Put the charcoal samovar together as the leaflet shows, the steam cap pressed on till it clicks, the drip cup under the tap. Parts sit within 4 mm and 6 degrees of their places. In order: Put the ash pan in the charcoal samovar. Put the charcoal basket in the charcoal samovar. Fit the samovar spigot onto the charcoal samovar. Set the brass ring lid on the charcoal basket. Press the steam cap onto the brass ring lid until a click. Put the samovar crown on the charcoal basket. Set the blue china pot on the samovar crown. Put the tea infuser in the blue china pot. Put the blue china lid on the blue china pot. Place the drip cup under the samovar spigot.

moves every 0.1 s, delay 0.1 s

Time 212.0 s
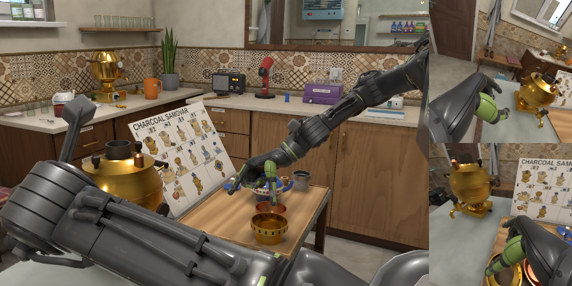C517 R526599465472581449412500548071t515488623i515605624m506543574r490540566l479539560e619540524 L450561371518557580597500477025t515480624i515426625m507456574r490460566l478461559e534546295

R524517510500494500500
R513509505
hold
hold
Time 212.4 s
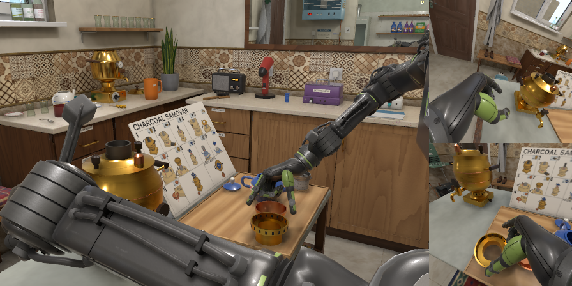C517 R537607470476581447409500540071t515488623i515605624m506543574r490540566l479539560e628537525 L450561371518557580597500477025t515480624i515426625m507456574r490460566l478461559e534546295

hold
R501501500
hold
hold
R500502499
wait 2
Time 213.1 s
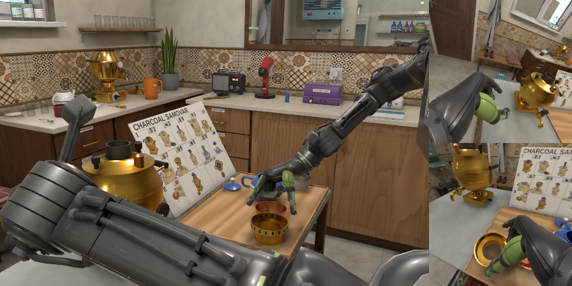C517 R537607470476581447409500541071t515488623i515605624m506543574r490540566l479539560e628537525 L450561371518557580597500477025t515480624i515426625m507456574r490460566l478461559e534546295

hold
Ri500502500
Rt500495498i501508497m500503509r500500503
Rt498487494i503512494m499520531r499505523l500499510
Rt498481489i505518489m498558540r497535546l497513535
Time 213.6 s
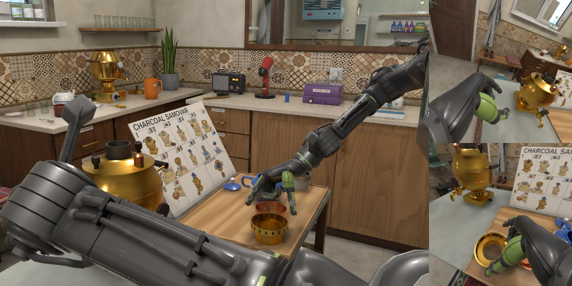C517 R537607469476581447409500541083t515482621i516612621m505547588r491540573l479538563e628537525 L450561371518557580597500477025t515480624i515426625m507456574r490460566l478461559e534546295

Rt500482487i505516488m499579523r496576538l493553542
Rt500489490i503512490m500561503r496576516l489580516
Rt500495494i501507493m500528493r501553492l491568489
Rt500498497m500511494r502521491l498533482
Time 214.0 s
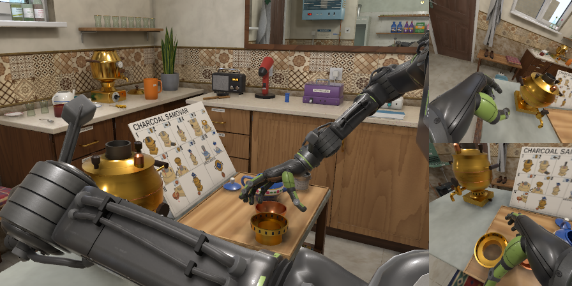C517 R537607469476581447409500541096t514465608i521629609m504624611r486621610l469613596e628537525 L450561371518557580597500477025t515480624i515426625m507456574r490460566l478461559e534546295

Rm500506497r502510494l501510490
Rt501499499l501505495
Rl500504496e503503499
R502501500e507506498
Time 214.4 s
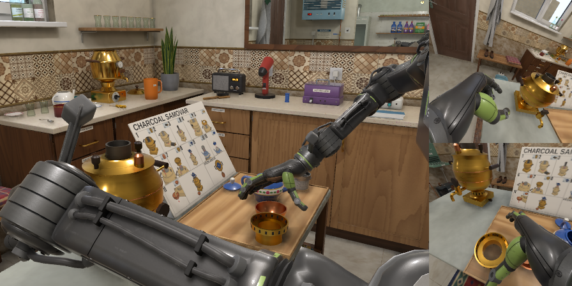C517 R537607470476581447409500541096t515464606i521630607m504630608r488630604l469625584e628538525 L450561371518557580597500477025t515480624i515426625m507456574r490460566l478461559e534546295

Re509510496
R501501500500499500500e510511495
Re510513494
R501501500e510513494
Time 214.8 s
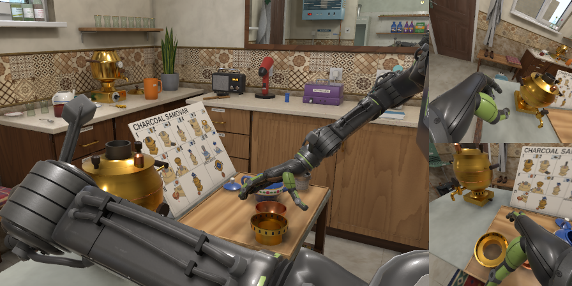C517 R537607469477581447408500540096t515464606i521630607m504630608r488631604l469624585e631541523 L450560371518557580597500477025t515480624i515426625m507456574r490460566l478461559e534546295

Re511514493
Re511514492
Re511516490
R501502499e511519488
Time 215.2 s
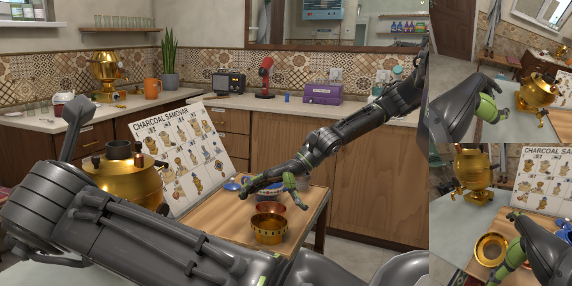C517 R537607470476581447408500540096t515464606i521630607m504630608r488631604l469624585e636547520 L450561371518557580597500477025t515480624i515426625m507456574r490460566l478461559e534546295

R502502499499500499500e512520487
Re512521485
R501501500500500500500e511523482
R501501499e511526478
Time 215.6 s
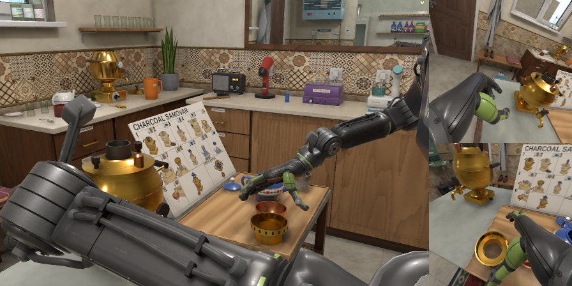C517 R537607470477581446408501540096t515464606i521630607m504630608r488631604l469624585e641556514 L450561371519557580597500477025t515480624i515426625m507456574r490460566l478461559e534546295

Re510528475
Re509529471
R501501499500500500500e507530467
Re504530464
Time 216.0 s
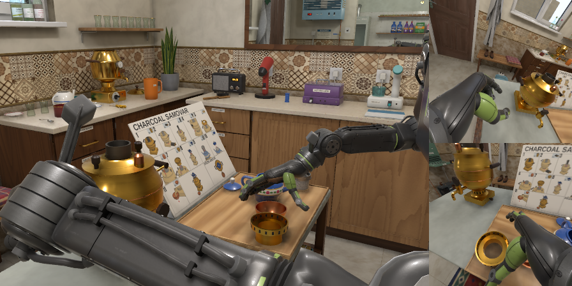C517 R537607469476581447408500540096t515464606i521630607m504630608r488631604l469624585e647571500 L450561371518557580597500477025t515480624i515426625m507456574r490460566l478461559e534546295

R502502499e501529463
Re500519474
R501501500500500500500
hold
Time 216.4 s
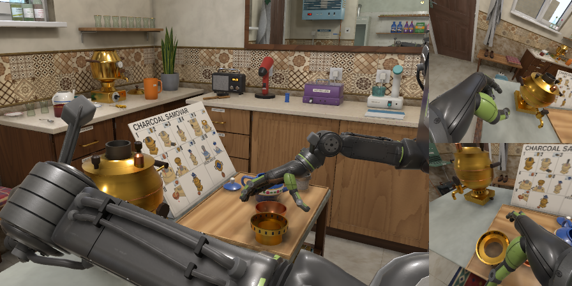C517 R537607469476581447408500540096t515464606i521630607m504630608r488631604l469624585e647579489 L450561370519557580597500477025t515480624i515426625m507456574r490460566l478461559e534546295

hold
hold
R500505498t500505505i500491507m500492507r500492507l502492508
R499510496499499501500t500512510i500487511m500488510r500488510l502489511
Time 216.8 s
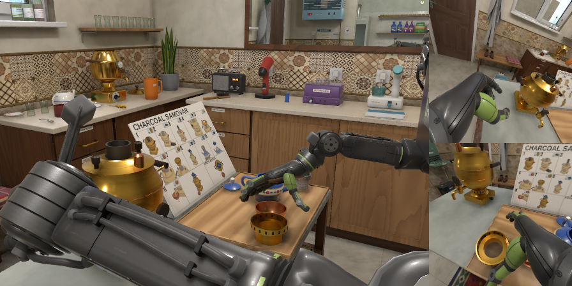C517 R537608469476581447408500540096t515464607i521628609m504628610r488629606l470622587e647579489 L450561371518557580597500477025t515480624i515426625m507456574r490460566l478461559e534546295

R498512495i500487510m500488510r500489509l502489510
R498512495t500509506i500493504r500490507
R498512495500500501500t500506503i500494503m500494503r500495503
R499511496t500505502m500496502r500496503
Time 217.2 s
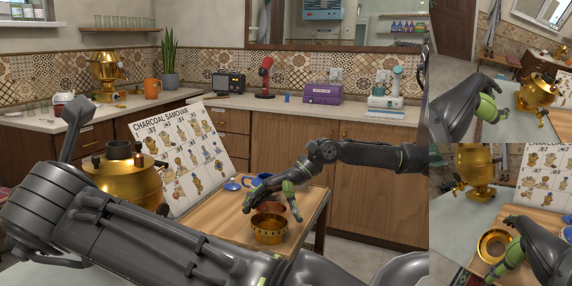C517 R536612467476581446408500539096t515476617i521615618m504617620r488616616l473608600e647580488 L450561371518557580597500477025t515480624i515426625m507456574r490460566l478461559e534546295

R499511495t500501501i500501500m500499500
R499511496t500500499i500496502m500497502
R500507498t500498499i500499500m500499500
Rt500502501i500498501
